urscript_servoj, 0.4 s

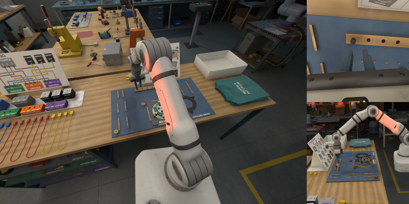R joints -17 46 82 0 53 1, 661 187 84, 0 0 -100, 29 -96 0, 22. Torso joints 544. Base. Head -6 52. Camera -2 142 708, 61 -7 -79, -11 -99 0
servoj([-0.3017, 0.8057, 1.4228, -0.0024, 0.9178, 0.0117])
rq_move(203)
set_torso([0.544])
set_base([0.000, 0.000, 0.0000])
set_head([-0.1124, 0.9056])

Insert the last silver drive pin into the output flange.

servoj([-0.3162, 0.8645, 1.3329, 0.0020, 0.9396, 0.0098])
set_base([0.000, 0.000, -0.0002])
